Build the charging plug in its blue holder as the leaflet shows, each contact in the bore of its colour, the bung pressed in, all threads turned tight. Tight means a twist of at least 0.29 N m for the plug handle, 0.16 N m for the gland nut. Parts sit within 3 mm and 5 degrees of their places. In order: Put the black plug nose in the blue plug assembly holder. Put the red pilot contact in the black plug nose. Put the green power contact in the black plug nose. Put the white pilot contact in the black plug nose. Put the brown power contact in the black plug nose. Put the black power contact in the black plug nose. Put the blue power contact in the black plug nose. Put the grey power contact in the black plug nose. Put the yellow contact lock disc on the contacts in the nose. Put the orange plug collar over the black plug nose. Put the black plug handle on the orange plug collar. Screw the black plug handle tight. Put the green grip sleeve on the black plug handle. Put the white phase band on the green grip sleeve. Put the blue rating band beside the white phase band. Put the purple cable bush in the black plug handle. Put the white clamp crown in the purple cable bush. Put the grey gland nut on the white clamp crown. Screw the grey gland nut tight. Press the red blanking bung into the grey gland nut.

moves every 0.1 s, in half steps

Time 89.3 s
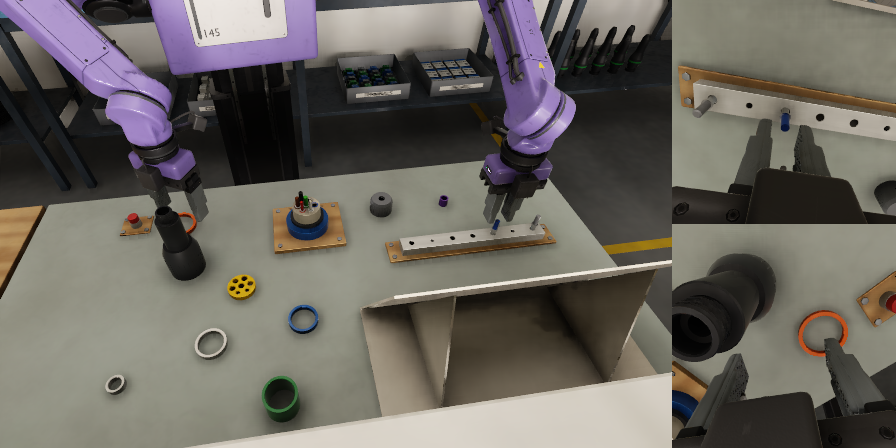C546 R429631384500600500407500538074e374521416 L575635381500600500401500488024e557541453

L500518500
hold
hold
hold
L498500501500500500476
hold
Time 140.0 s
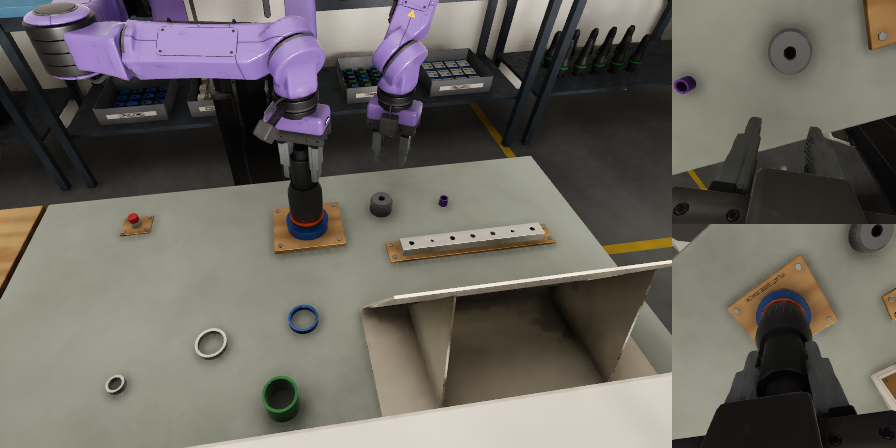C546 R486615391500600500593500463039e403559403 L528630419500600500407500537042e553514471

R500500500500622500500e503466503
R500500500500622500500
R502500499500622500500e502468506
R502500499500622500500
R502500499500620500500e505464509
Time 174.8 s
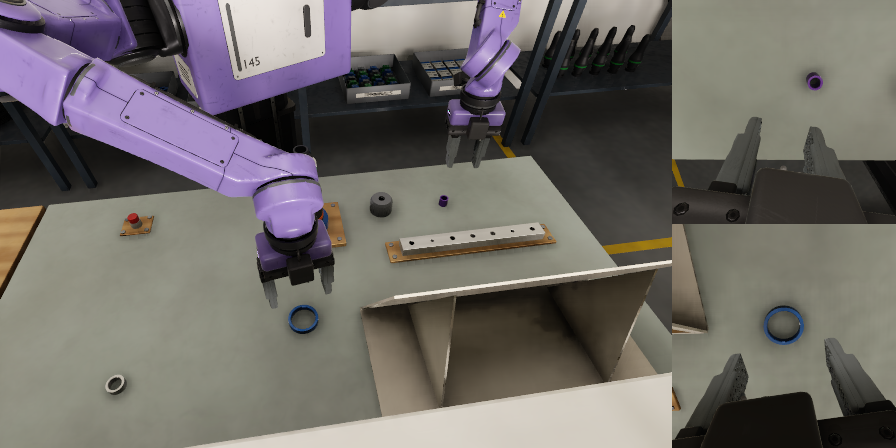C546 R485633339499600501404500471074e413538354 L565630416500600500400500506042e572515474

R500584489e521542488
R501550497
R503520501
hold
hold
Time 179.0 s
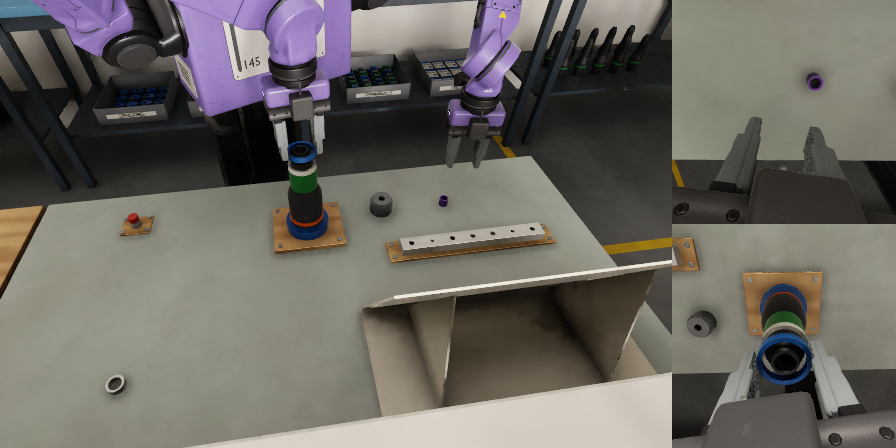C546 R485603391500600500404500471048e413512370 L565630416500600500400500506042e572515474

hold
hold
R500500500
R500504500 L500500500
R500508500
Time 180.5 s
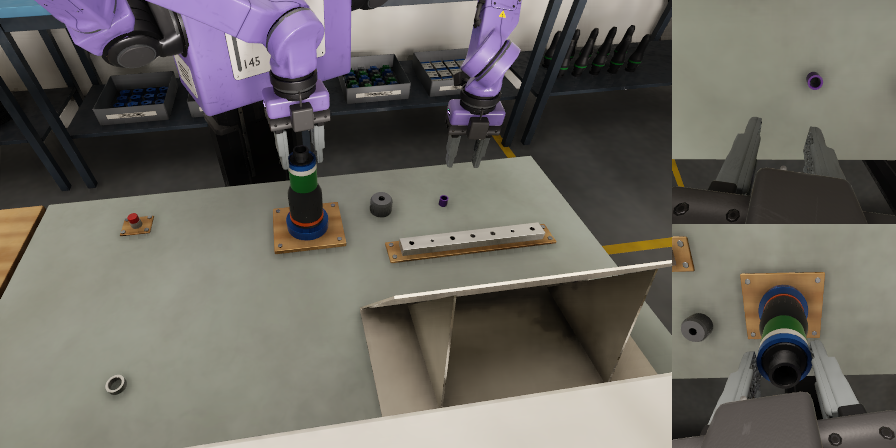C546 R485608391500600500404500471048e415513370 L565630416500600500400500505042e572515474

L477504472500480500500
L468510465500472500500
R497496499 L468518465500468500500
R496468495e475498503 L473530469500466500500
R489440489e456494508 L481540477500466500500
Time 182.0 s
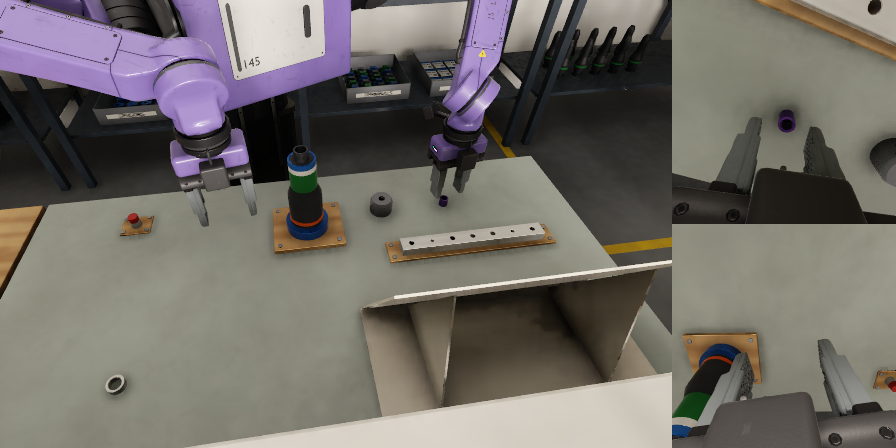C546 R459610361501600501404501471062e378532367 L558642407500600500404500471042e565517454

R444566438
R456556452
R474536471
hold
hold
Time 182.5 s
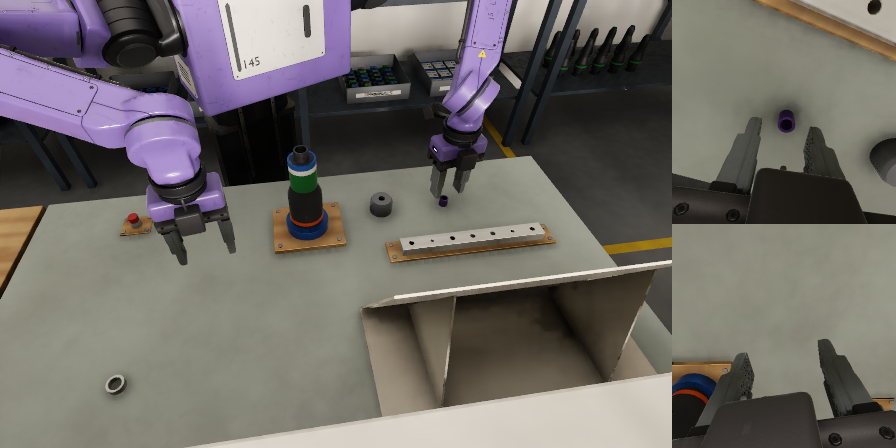C546 R450621351500600500404500471062e372541368 L558642407500600500404500471042e565517454

hold
L499512498
L497522497
L496528495
L499524496
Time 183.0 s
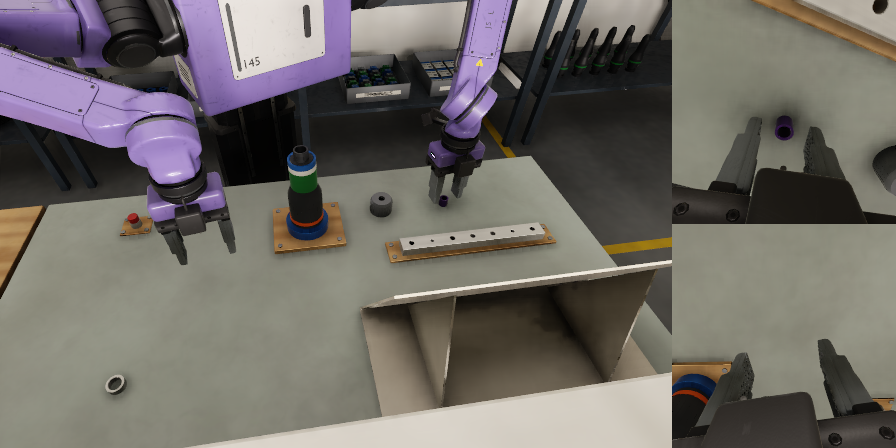C546 R450621351500600500404500471062e372541368 L557646407500600500404500471042e564519451

L499516498
L501506502
hold
hold
L500500500
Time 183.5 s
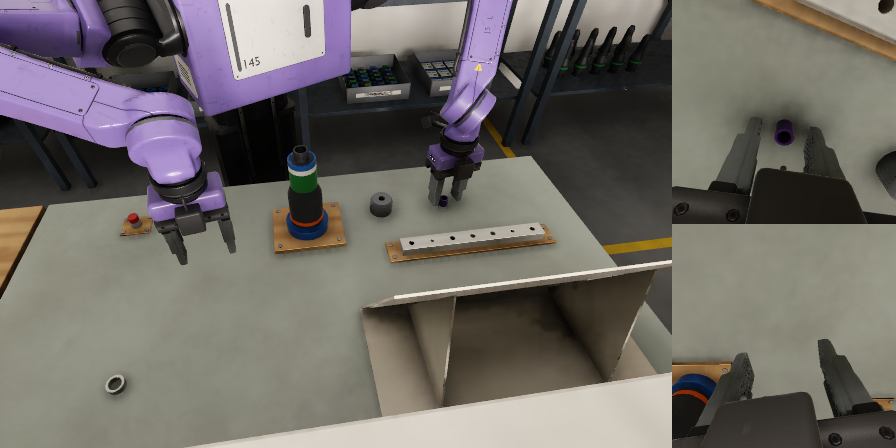C546 R450621351500600500404500471062e372541368 L558647407500600500404500471042e564520449

L500500500500500500460
L500500500500500500460
L500500500500500500472
hold
L500494500
L497464499e504482526
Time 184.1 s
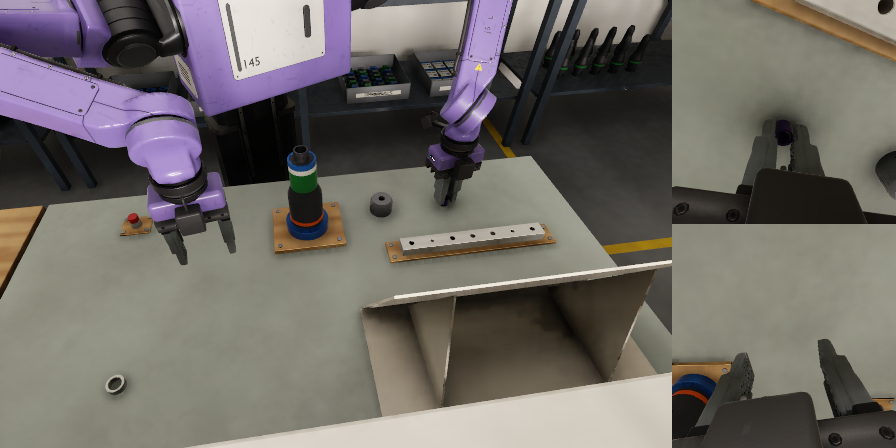C546 R450621351500600500404500471062e372541368 L558646407500600500404500471017e564520450

L493428498e500462551
L484396497e493448567
L473384497e483444568
L459382492e474448561
L446388488e468454551
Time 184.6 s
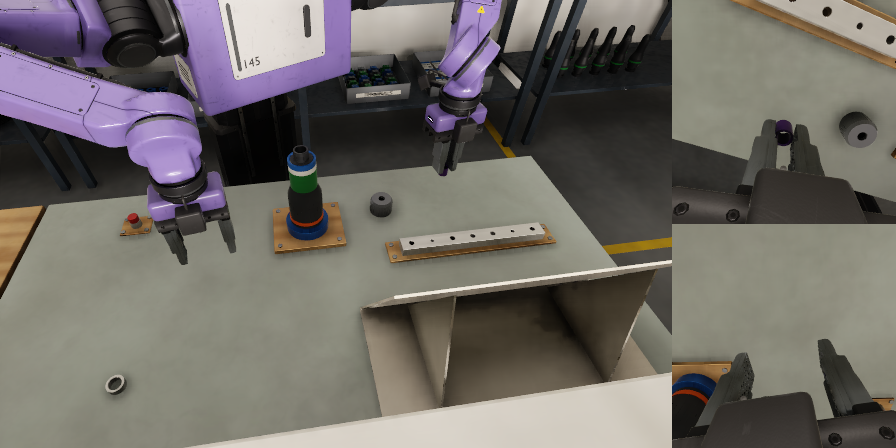C546 R450621351500600500404500471062e372541368 L552623406500600499404500471017e562509463

L432394485e463458538
L423402482e459462526
L411410480e454468513
L402420479e451472506
L395428478e449476496
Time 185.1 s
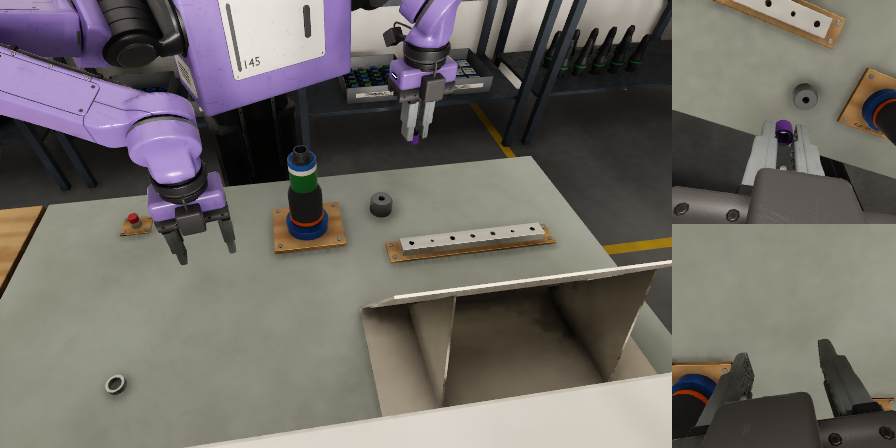C546 R450621351500600500404500471062e372541368 L533601401500600500404500471017e552500469

L390436475e446480488
L388446474e447484479
L383454474e461494470
L381462473e460498462
L379472473e450500457
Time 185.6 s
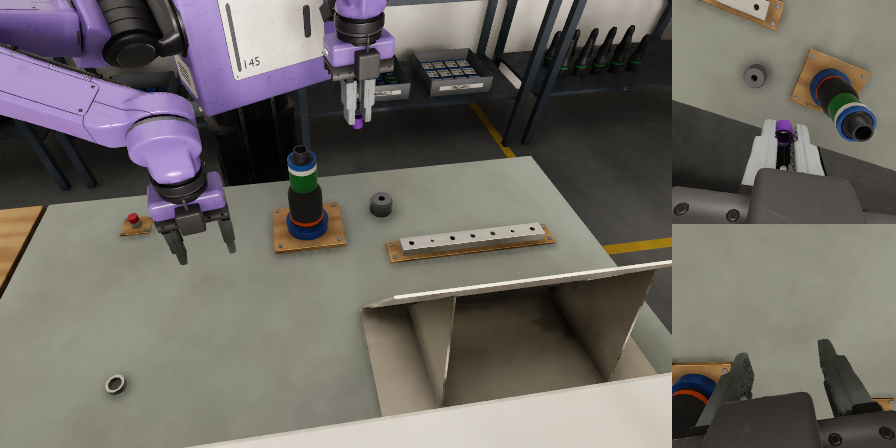C546 R450621351500600500404500471062e372541368 L509591396501600500404501471017e540497464

L376488472e435502452
L381506474e430508450
L407530480e443512451
L440548489
L473540495
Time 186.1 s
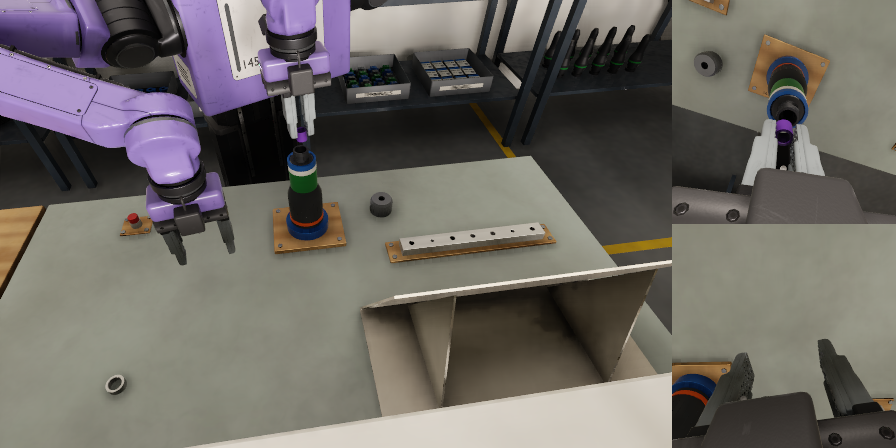C546 R450621351500600500404500471062e372540368 L486595391500600500404501471017e527499453

hold
L500504500
hold
hold
hold
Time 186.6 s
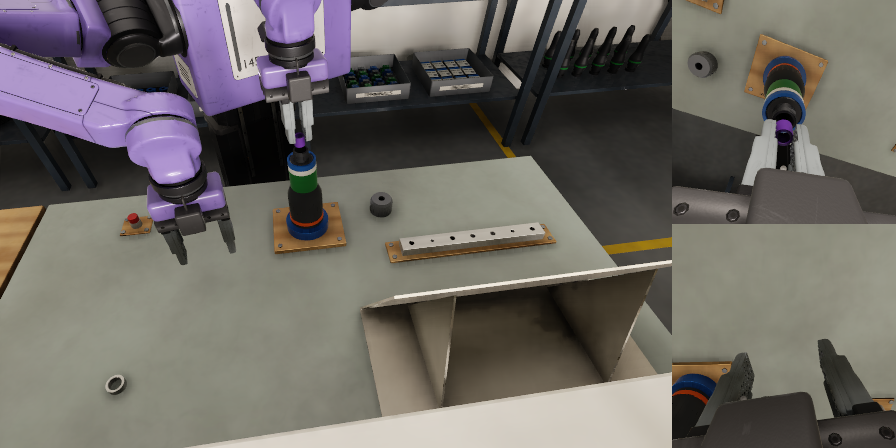C546 R450621351500600500404500471062e372541368 L485596391500600500404500471017e526499452

L499504498
L499510498
L500512500
L500514500
L502512499
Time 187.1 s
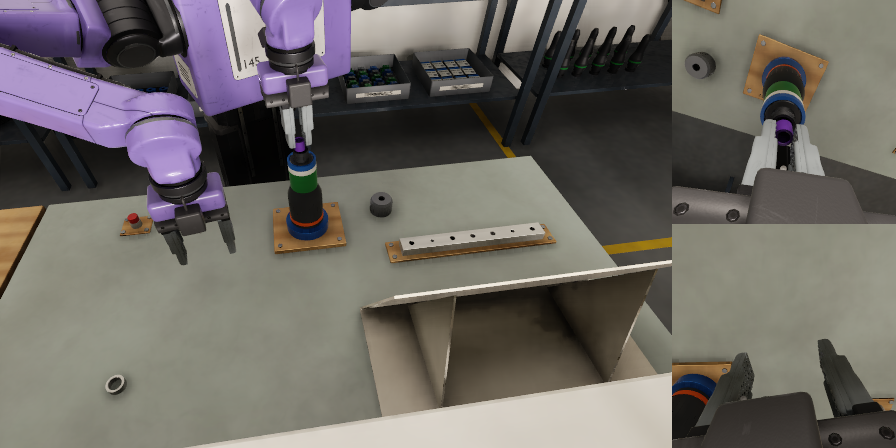C546 R450621351500600500404500471062e372541368 L485598391500600500404500471017e525500451

L502514499
L503516501
L501520502
L500512500
hold
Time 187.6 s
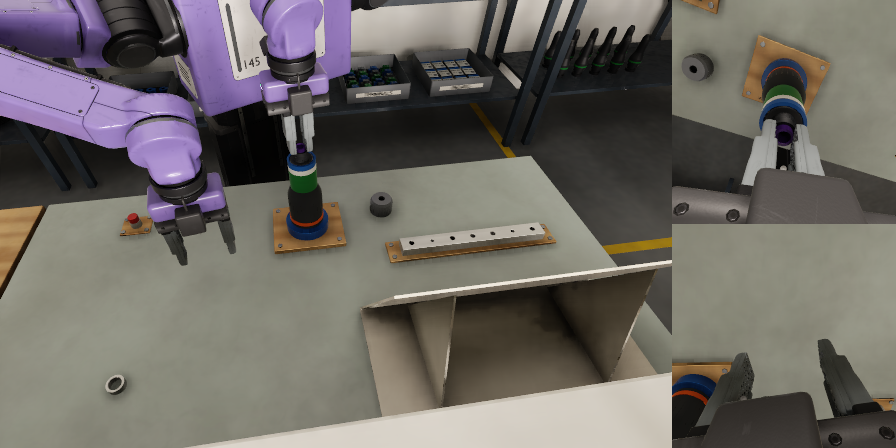C546 R450621351500600500404500471062e372541368 L485601391500600500404500471017e525501450

hold
hold
hold
R476500471500500500487e476526509 L500502500500500500540
R450498442 L501502502500500500540
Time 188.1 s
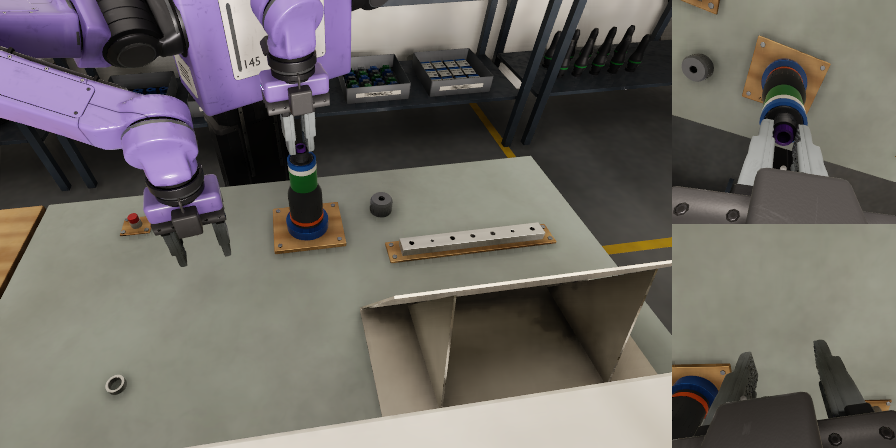C546 R448621348500600500404500471049e371542368 L486601391500600500404500471037e524501450

R427498414 L498502501502500499540
R419500405 L500494500502500499518
R417506401 L504468500
R416514402 L516440503
R419526405 L543438507
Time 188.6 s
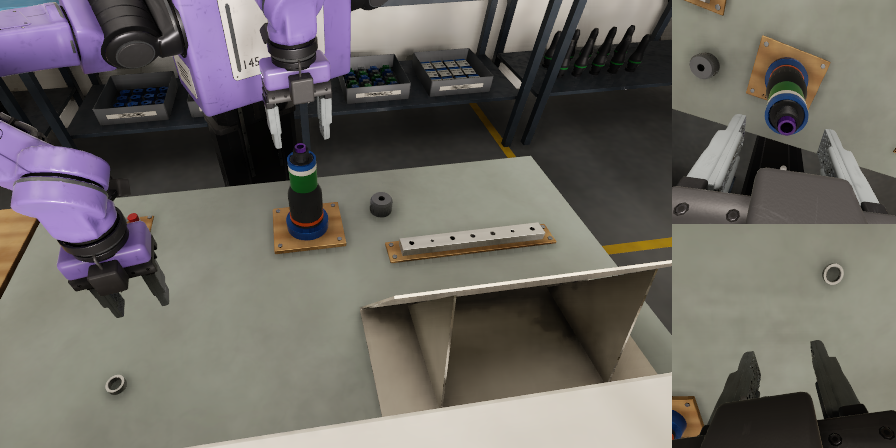C546 R429622326500600501404501471049e362553373 L487595391500600500404500471070e526499452

R420540408 L573458511
R431564419e509508490 L597492514e565496535
R444586431 L608520515e568504526
R466594455 L609544516e564510516
R483586477 L606556515e556514511
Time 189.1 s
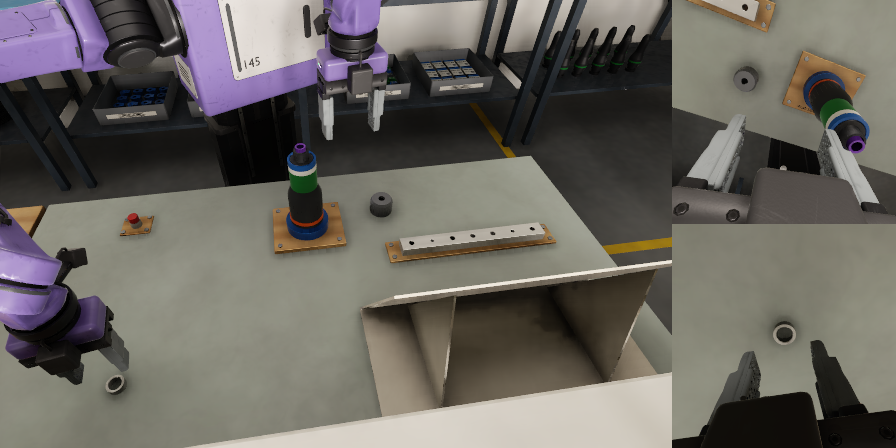C546 R416639311500600501404500471049e364554371 L509596394500600500404500471070e539499459

R493556492 L600564516e551518504
L596570517499500498500e549520499
R502504499 L592574517
L589576515
L575572512
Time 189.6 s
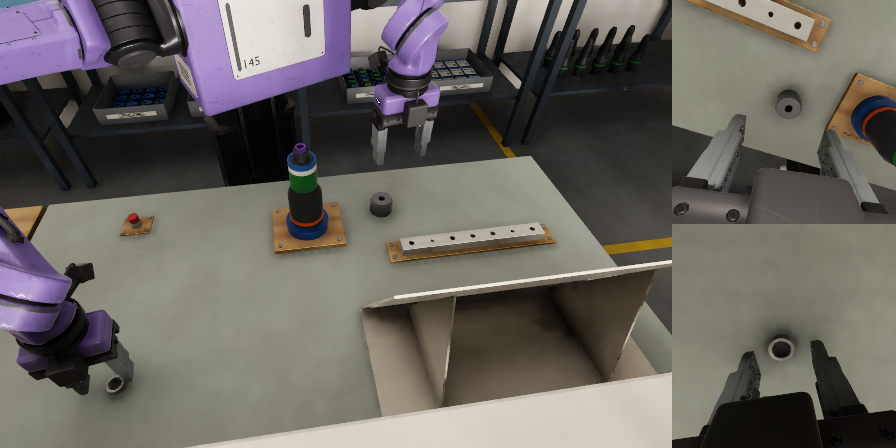C546 R416644311500600500404500471049e366554369 L531613397500600500404500471070e551504459

L561560509
L534538506
hold
L503502501
hold
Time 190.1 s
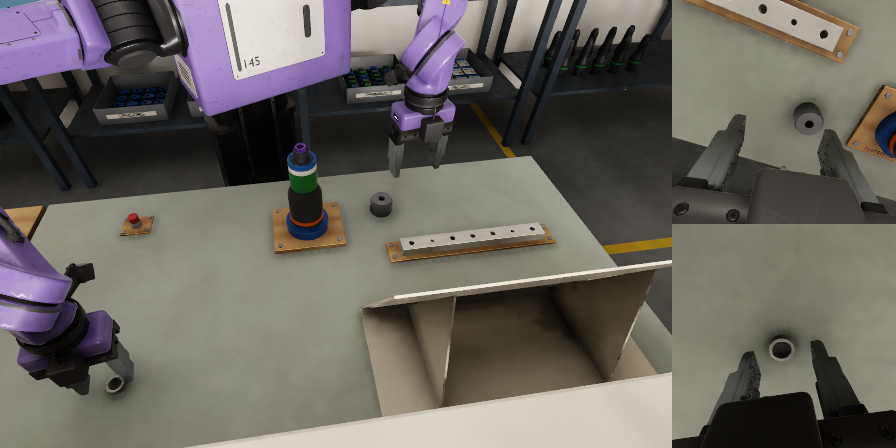C546 R416644311500600500404500471049e366554369 L537619398500600500404500471070e554507457

hold
R503514501
R503526503 L499500498
R503534503
R500528500
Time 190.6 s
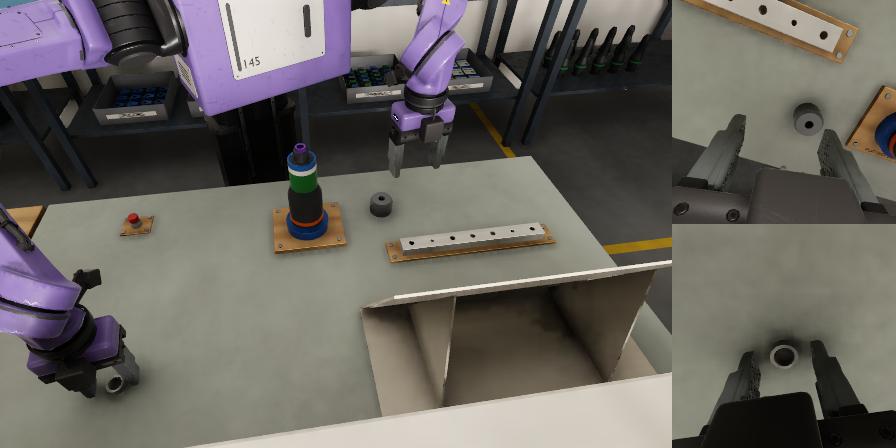C546 R417648311500600500404500471049e368554367 L537619398500600500404500471070e554506457

R500518500
hold
hold
hold
hold
R500500500500500500460
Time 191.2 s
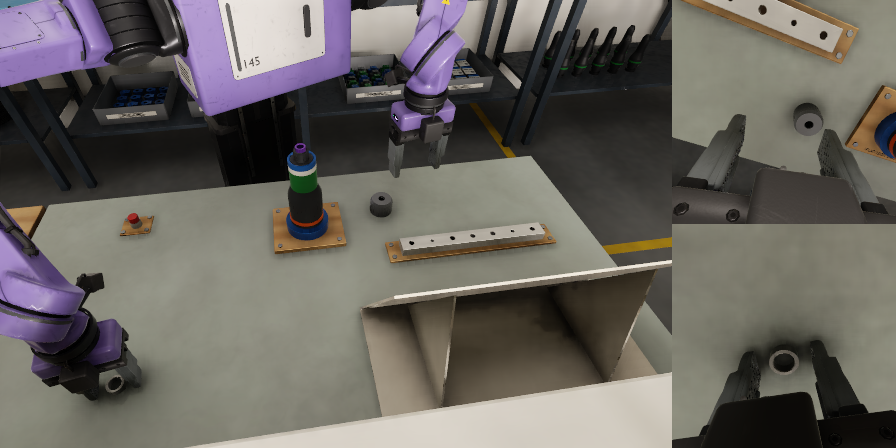C546 R417650311500600500404500471049e369554366 L537619398500600500404500471070e554506457

R500500500500500500460
R500500500500500500461
hold
R500494500
R501464502
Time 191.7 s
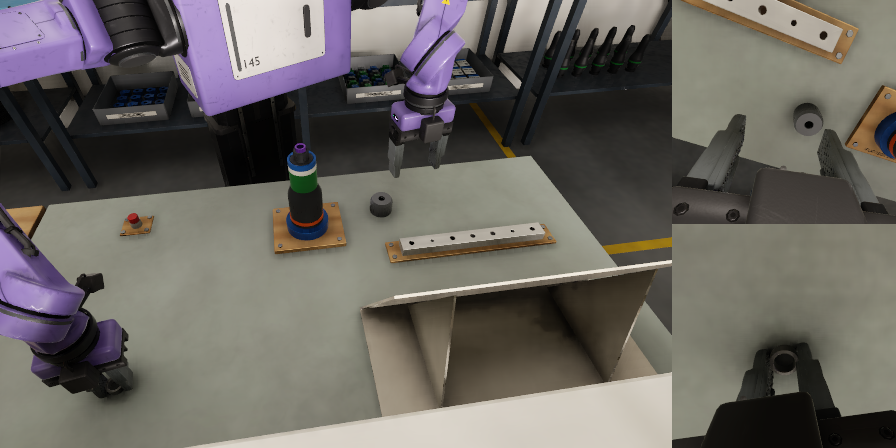C546 R417650311500600500404500471025e369554367 L537619398500600500404500471070e554506457

R504430505
R511400513e466504530
R519390523 L501498502
R531388535
R539394545
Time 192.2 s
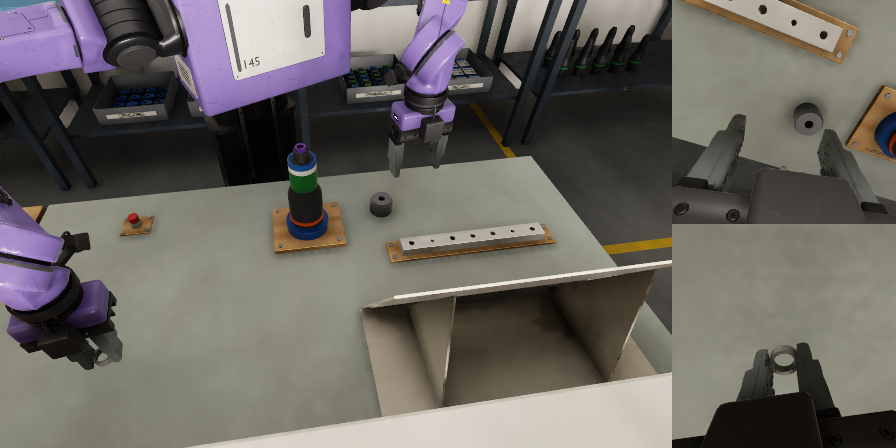C546 R420629315500600499404500471025e362555373 L537619398500600500404500471070e554507457

R547402555
R552408564
R557416570
R563424575e511476494
R567432580
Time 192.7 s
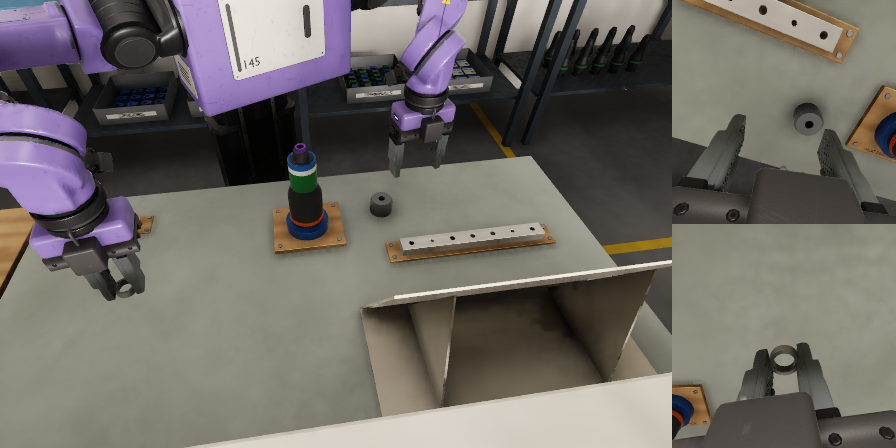C546 R432608329500600499404500471025e361551374 L537619398500600500404500471070e554507457

R570438583
R572444584
R573448586
R575454589
R577458591e549428494 L501500502
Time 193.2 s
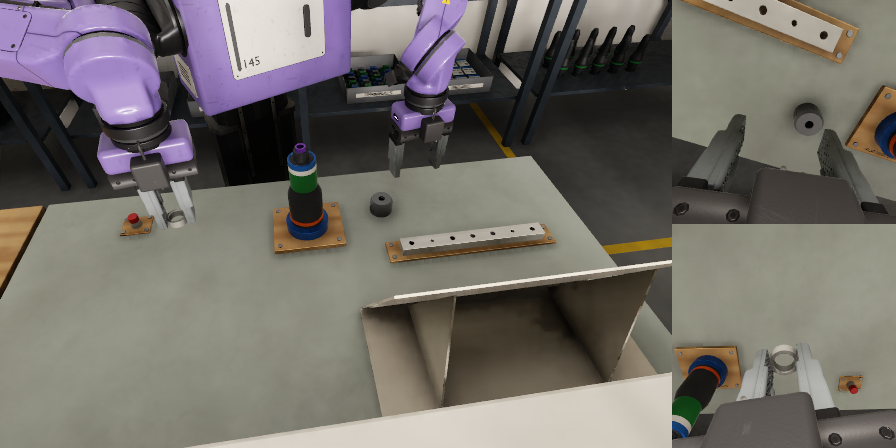C546 R448596348499600499404499471025e368537372 L537619398500600500404500471070e554506457

R580466592e557432493
R580472592
R580476594
R581480595
R581488595e582440501
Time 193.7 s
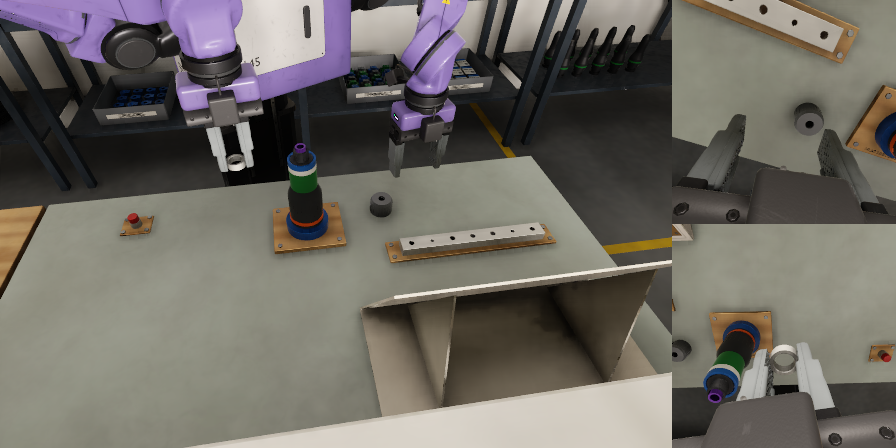C546 R466589368499600499404499471025e384520372 L537619398500600500404500471070e554507457

R579496596e589448503
R579508594e593456503
R575522589e596464506 L499500498
R558540568
R536552544
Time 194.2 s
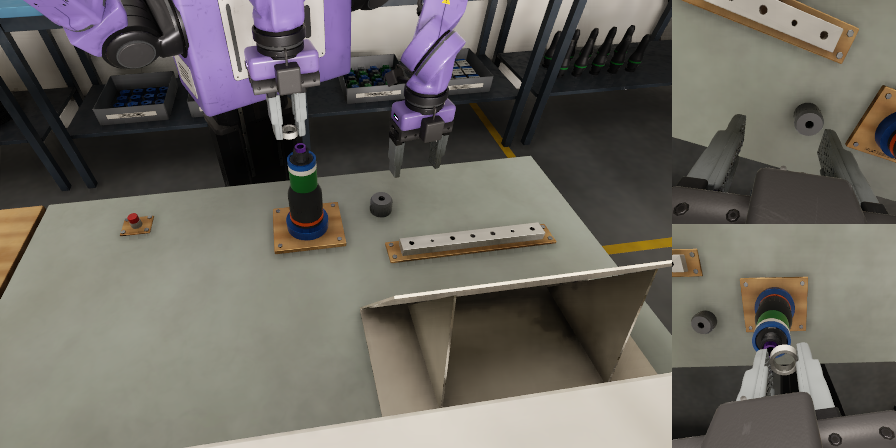C546 R483592388499600499404499471025e406510373 L537619398500600500404500471070e554507457

R516540520
R505522507
hold
hold
hold
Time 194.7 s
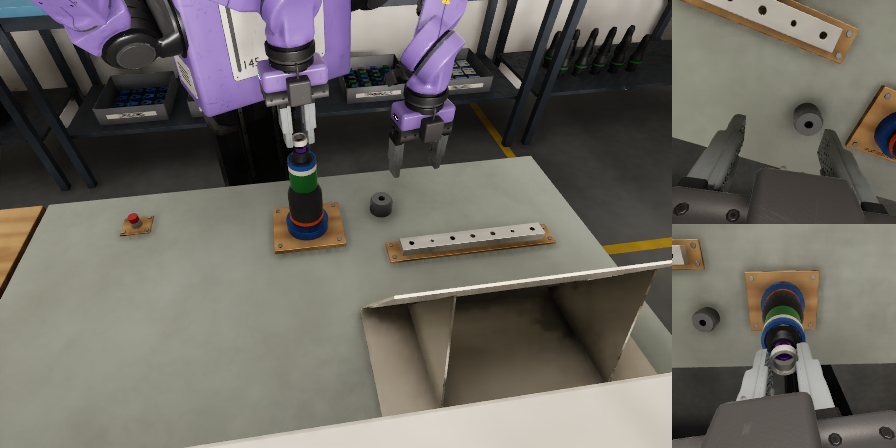C546 R485597391500600500404500471025e410510373 L537619398500600500404500471070e554507457

L501500502
R501504502
R500508500
R498512501
R500514500
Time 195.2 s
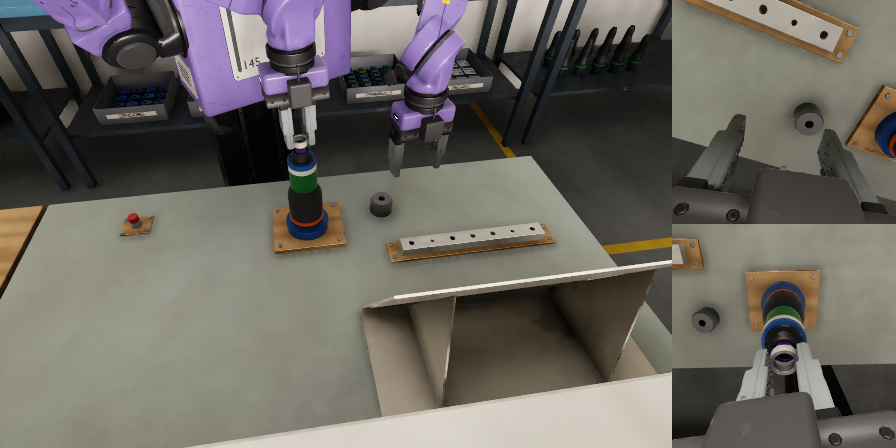C546 R485598391500600500404500471025e411510372 L537619398500600500404500471070e554507457

R500514500
R500514500
hold
hold
hold
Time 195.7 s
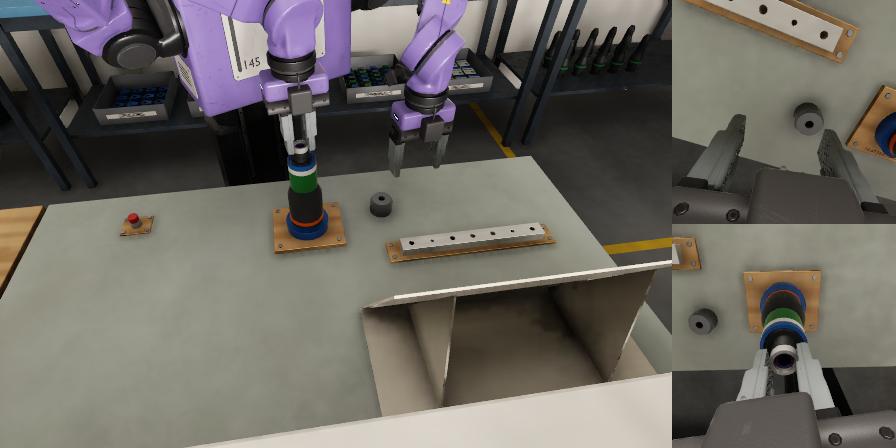C546 R485601391500600500404500471025e412511372 L537619398500600500404500471070e554507457

R500500500500500500517
hold
hold
hold
R499488498
R496460495e476496505
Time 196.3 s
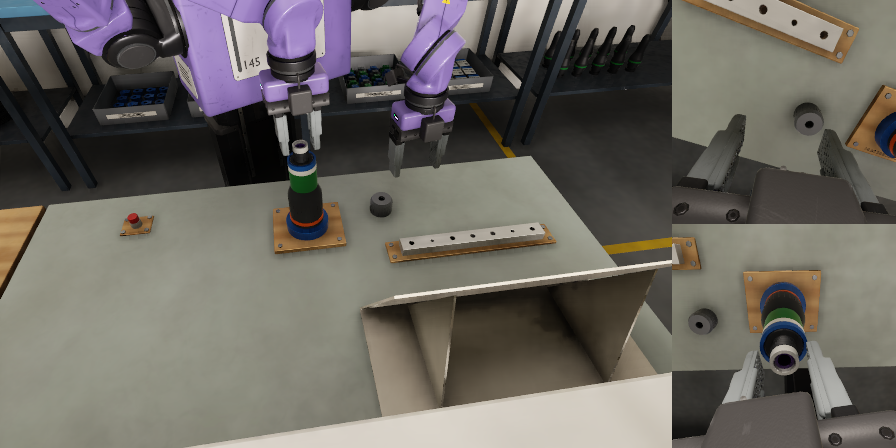C546 R485601391500600500404500471042e411511372 L537619398500600500404500471070e554507457

R490440480e459498505
R476450454e444510498
R462482429e439524487
R454520413e440540476
R452550407
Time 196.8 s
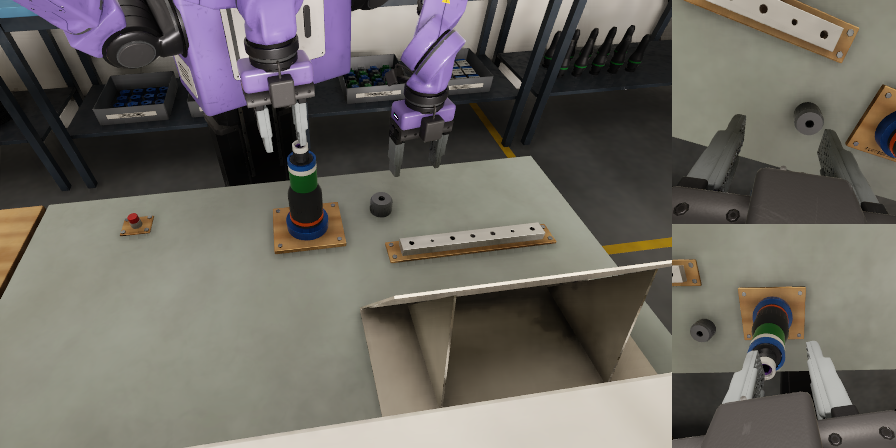C546 R479593380500600500404500471042e399514370 L537619398500600500404500471070e554507457

R454570408
R457578416 L500500500
R459584421e470556471
R462586429e474556471
R469580441
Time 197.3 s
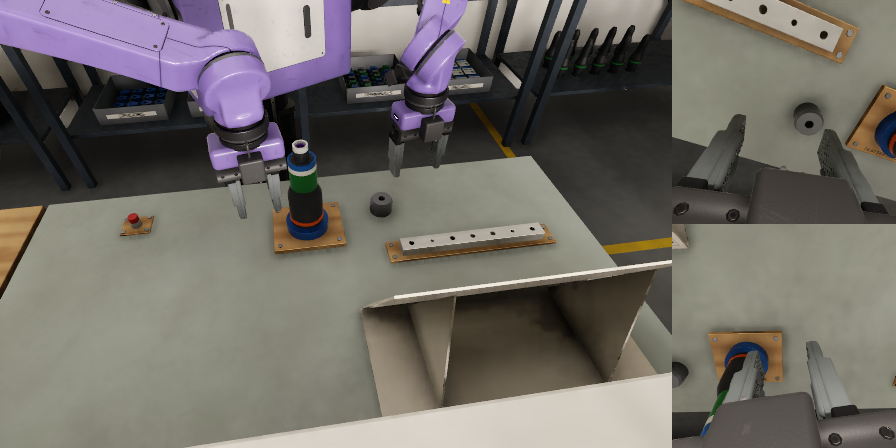C546 R471609362500600501404500471042e391527364 L537619398500600500404500471070e554507457

R477564455
R487536477
hold
R500502500
hold
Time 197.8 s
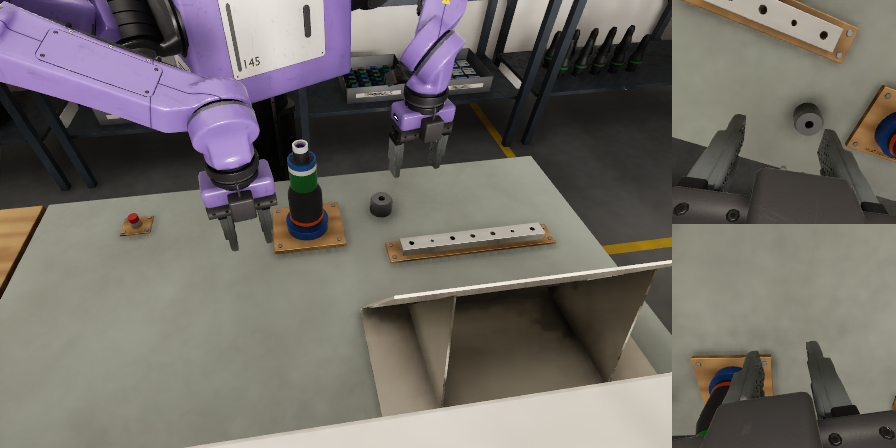C546 R467619355500600500404500471042e390531362 L537619398500600500404500471070e554506457

hold
B498500499
B490500499
B477500501
B464500506
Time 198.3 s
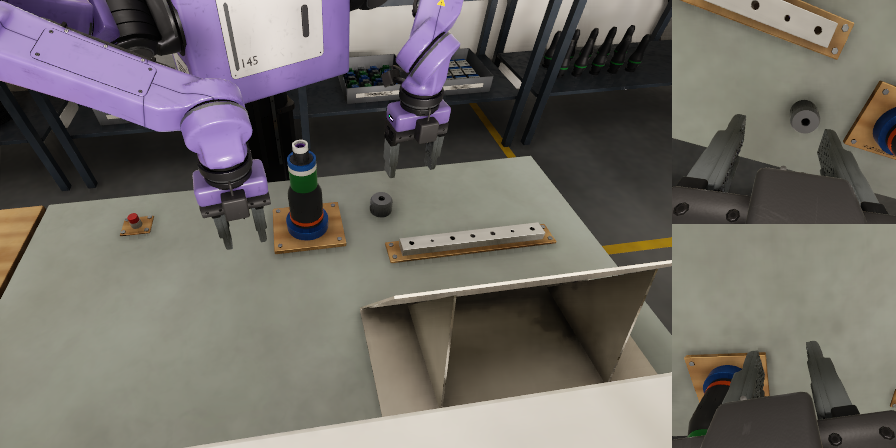C546 R463620357499600501404500473042e386531367 L534620399500600501404500472070e551506459

B453499511
B444498511
R501498504 B438498510
B435498507
B435498505
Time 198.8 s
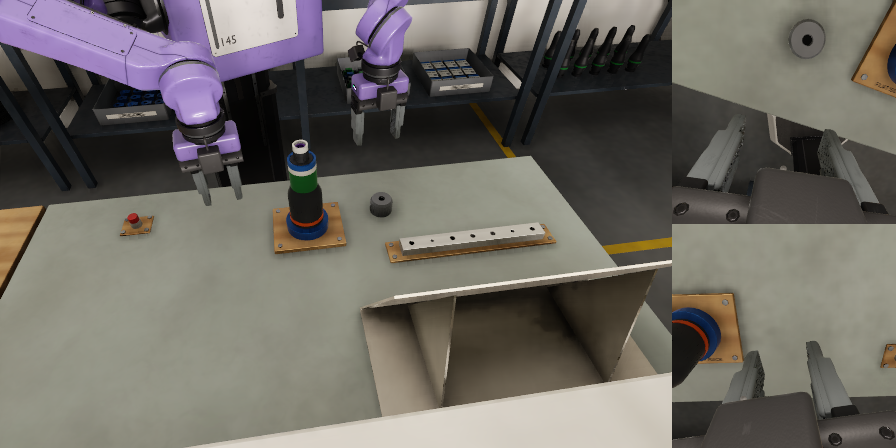C546 R449619383500600500404500471042e372531391 L519619426500600500404500471070e537506485

B439498504
B447498503
B457498501
B468498500
B481498498
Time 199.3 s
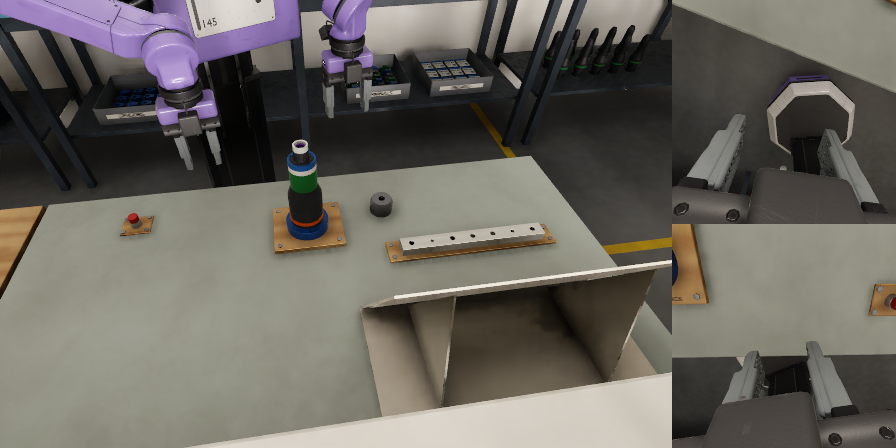C546 R437619406500600500405500470042e360531412 L506619450501600500405500470070e523506508

hold
hold
hold
hold
hold
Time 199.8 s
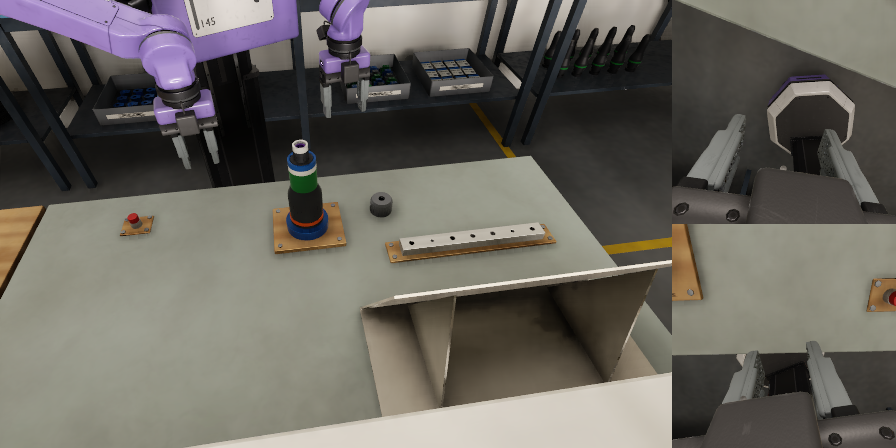C546 R436619406500600500404500471042e359531414 L505619450500600500404500470070e522506509

hold
hold
hold
hold
hold
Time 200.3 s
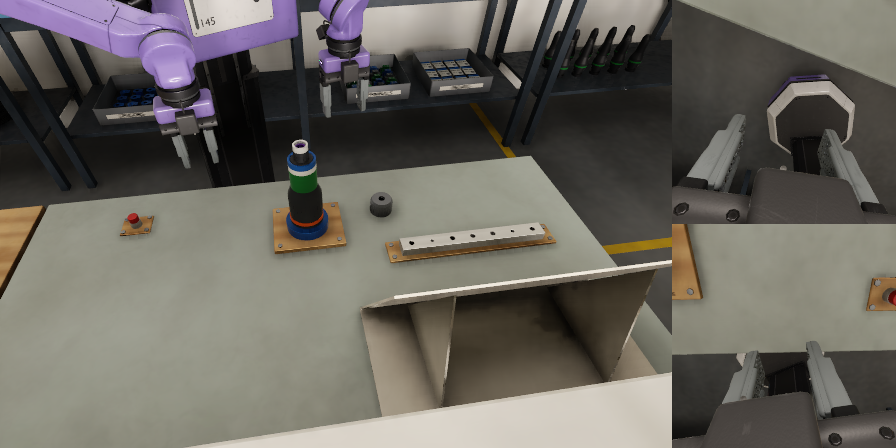C546 R435619407500600500404500471042e359531414 L505619450500600500404500471070e522506509

hold
L513498467 B500500500
L528498432500498500500
L540498402500496500500
L544500391500494500500
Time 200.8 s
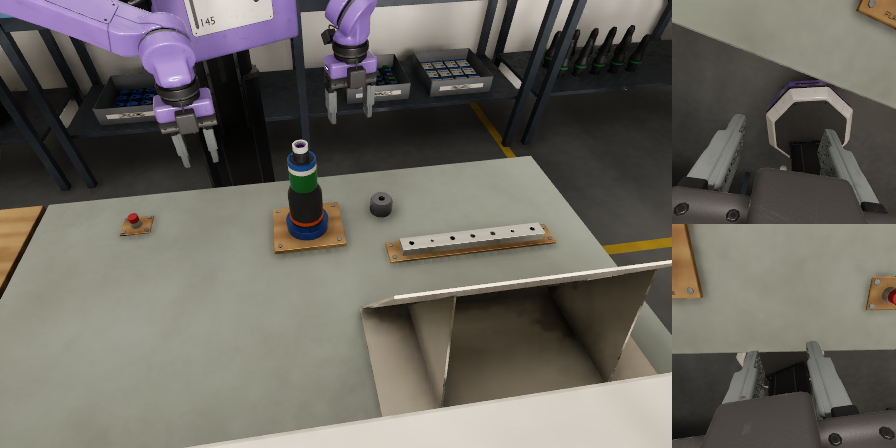C546 R435619407500600500404500471042e359531414 L509619441500600500405500469070e523510504

L547502386500494500500e508558437
L546504384e507566433
L547516386498494501500e502574431
L545530389497494499500e492582428
L540554402497494499500
